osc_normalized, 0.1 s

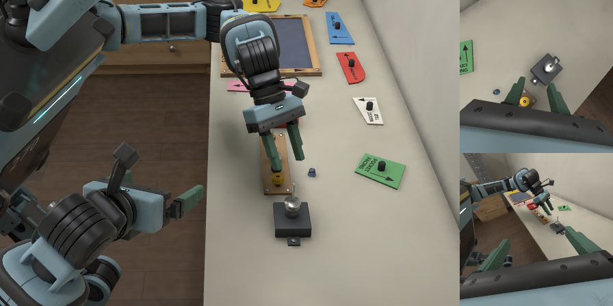R 465 -195 270, 9 93 -36, 100 -7 6, 110. L 583 136 112, 40 -30 -87, -61 -80 0, 45. Base. Camera 810 -883 884, -26 77 -59, 95 32 -1

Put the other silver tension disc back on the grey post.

[0.000, 0.000, 0.000, 0.000, 0.000, 0.000, -1.00, -0.053, 0.118, -0.030, -0.003, -0.002, 0.009, 0.17, 0.000, 0.000, 0.000]
